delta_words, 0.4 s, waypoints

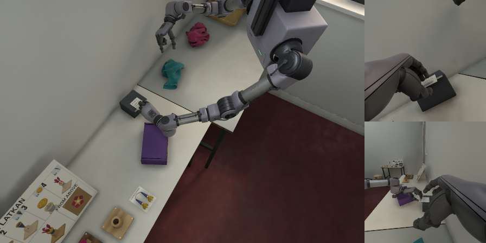R -14 953 989, 22 76 -61, -76 -26 -60, 51, tips 15 1 124, 25 91 125, 5 43 74, -11 40 66, -27 37 60. L -134 1159 735, -47 68 56, 56 72 -41, 26, tips 14 -27 124, 22 -68 125, 5 -67 125, -11 -40 66, -27 -37 60. Base. Camera 1243, 6 87 49, 100 -7 0

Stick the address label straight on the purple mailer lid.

R right 0 close 1t500500500i500500500m500500500r500500500l500500499 L left 1 away 1 tipaway 0 close 7t501496500i500505500m500504500r500500499l500500500 B500500500
